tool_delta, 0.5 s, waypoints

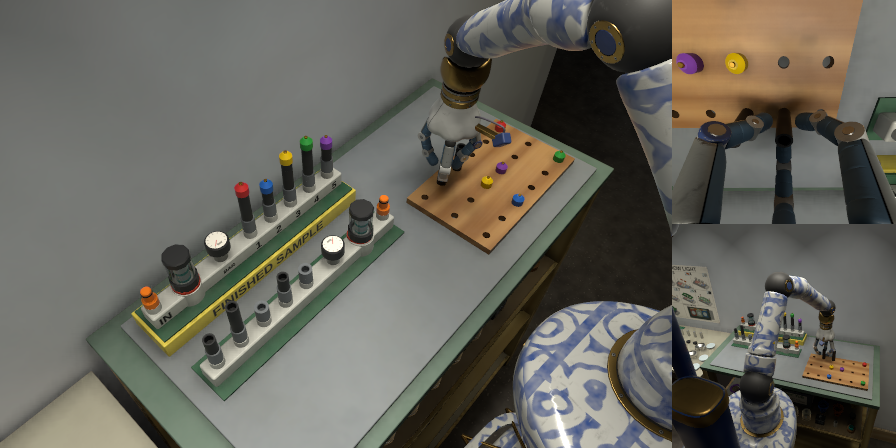R 191 703 718, -1 100 0, -96 -1 -30, 29, tips 0 -23 147, 20 11 146, -20 11 146. Base. Camera 770, -1 77 64, 100 1 0

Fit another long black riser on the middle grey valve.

R500500501500500500491t500505500i496498500m504498500
